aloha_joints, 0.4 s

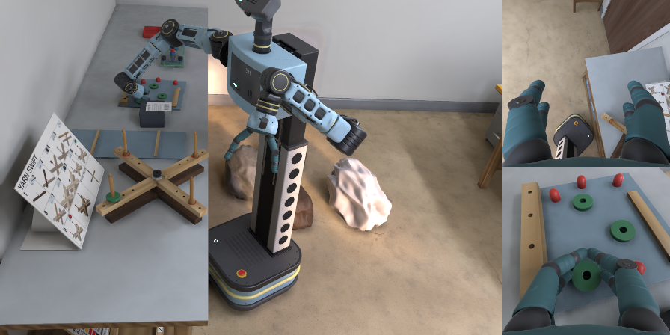R joints 78 75 -121 76 -111 85 59, 273 -634 36, -52 -47 -71, -67 74 0, 0, tips 19 -4 131, 19 8 131, -19 30 131, -19 -29 131. L joints 134 91 -93 114 -97 109 -23, 402 469 436, 42 24 -88, 73 -67 16, 112, tips 19 66 131, 19 -66 131, -19 -66 131, -19 66 131. Torso joints 756. Base. Camera 1009 1275 1196, -48 -63 -61, -83 55 7
[2.343, 1.587, -1.629, 1.994, -1.700, 1.910, -0.404, 1.00, 0.019, 0.066, 0.131, 0.019, -0.066, 0.131, -0.019, -0.066, 0.131, -0.019, 0.066, 0.131, 1.363, 1.315, -2.105, 1.327, -1.936, 1.483, 1.029, 0.00, 0.019, -0.004, 0.131, 0.019, 0.008, 0.131, -0.019, 0.030, 0.131, -0.019, -0.029, 0.131, 0.756, 0.000, 0.000, 0.000]

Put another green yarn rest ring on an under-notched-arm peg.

[2.343, 1.587, -1.630, 1.993, -1.700, 1.910, -0.404, 1.00, 0.019, 0.066, 0.131, 0.019, -0.066, 0.131, -0.019, -0.066, 0.131, -0.019, 0.066, 0.131, 1.403, 1.358, -2.087, 1.377, -1.962, 1.534, 1.017, 0.00, 0.019, -0.001, 0.130, 0.019, 0.003, 0.129, -0.019, 0.025, 0.131, -0.019, -0.024, 0.130, 0.756, 0.000, 0.000, 0.000]
